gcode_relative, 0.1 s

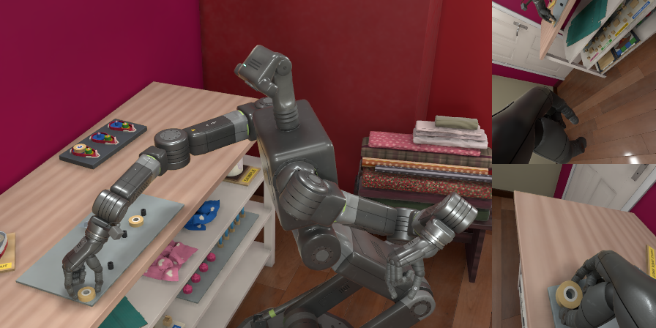R 611 238 843, -6 20 -98, 95 30 0, 26, tips 15 18 124, 15 74 125, 6 43 74, -10 40 66, -21 39 60. L -121 465 920, 10 39 -91, -97 26 0, 12, tips 15 -27 124, 16 -65 126, 7 -44 74, -10 -40 66, -21 -39 59. Base. Camera 401 1533 1941, -13 -85 -51, -99 16 -1

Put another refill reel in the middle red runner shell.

T1 G91 G1 X0.0 Y0.0 Z0.0 A0.0 B0.0 C0.0 S9.6
T1 M100 (thumb) 0.0 0.9 -0.1
T1 M100 (index) 0.3 -1.0 -0.1
T1 M100 (middle) 0.0 0.0 -1.0
T1 M100 (ring) 0.0 -0.5 -1.0
T1 M100 (little) 0.5 0.0 -1.0
